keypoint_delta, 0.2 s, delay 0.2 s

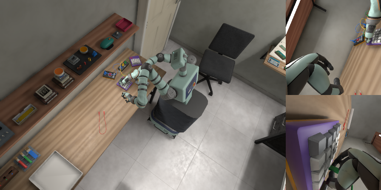R -59 1500 921, -70 61 37, -50 -4 -87, 5, tips 12 27 90, 15 52 92, 6 38 53. L -5 1291 625, -45 89 1, 62 33 -71, 14, tips 14 -21 90, 14 -58 91, 5 -36 62. Base. Camera 1533, 10 88 46, 99 -12 0

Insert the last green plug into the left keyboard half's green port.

R511483495502500505496500494t501496500i499504499m500500506 L500501500497498503502501497t500500500i500500500m500500500 B500500500
